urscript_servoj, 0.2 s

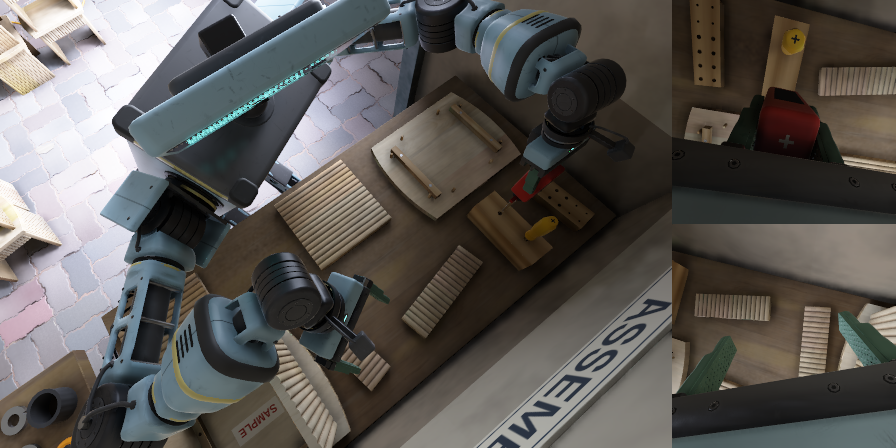R joints 148 60 -82 121 -91 92 -119, 503 -265 295, 53 3 -85, 2 -100 -3, 110. L joints 142 18 -91 54 100 -90 9, 688 146 258, 21 -12 -97, -47 -88 1, 42. Torso joints 308. Base. Camera 497 -289 880, -20 27 -94, 89 44 -6
servoj([2.5845, 1.0488, -1.4303, 2.1171, -1.5934, 1.5998, -2.0769]) # right
rq_move(0) # right
servoj([2.4736, 0.3144, -1.5961, 0.9408, 1.7466, -1.5697, 0.1537]) # left
rq_move(158) # left
set_torso([0.308])
set_base([0.000, 0.000, 0.0000])

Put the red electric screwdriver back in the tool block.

servoj([2.5845, 1.0500, -1.4301, 2.1184, -1.5932, 1.5998, -2.0765]) # right
servoj([2.4575, 0.3282, -1.5968, 0.9765, 1.7358, -1.5529, 0.1769]) # left
rq_move(180) # left
set_base([0.000, 0.000, 0.0001])
